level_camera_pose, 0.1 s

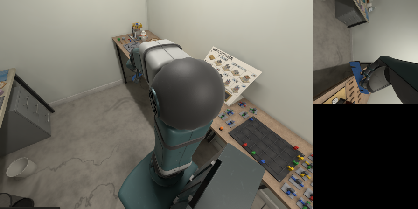R -98 418 596, 33 81 49, -83 0 56, 0, tips 15 39 124, 24 53 125, 6 53 125. Base. Head -45 50. Camera 732, 0 77 64, 100 0 0
R475605399533581549417500556000t500500500i500500500m500500500 B500500500 E500500

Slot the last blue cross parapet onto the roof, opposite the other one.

R476605399533581549417500556000t500513495i498494498m500493496 B500500447
